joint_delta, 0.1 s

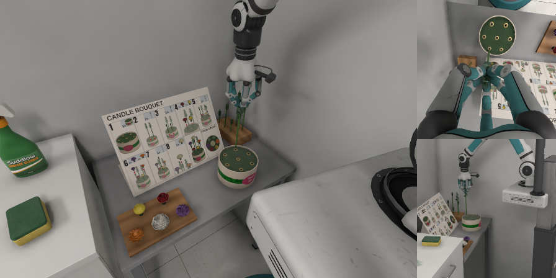R joints -4 24 111 -6 43 -48, 562 17 300, 3 -7 -100, 57 82 -4, 13, tips 0 -16 146, 15 -5 146, 8 11 146, -8 11 146, -15 -5 146. Torso joints 798. Camera 20 334 628, 73 -27 -62, -33 -94 2

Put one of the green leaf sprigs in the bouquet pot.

R500506502499492501487t500516491i478505486m487482486r512481486l522508485
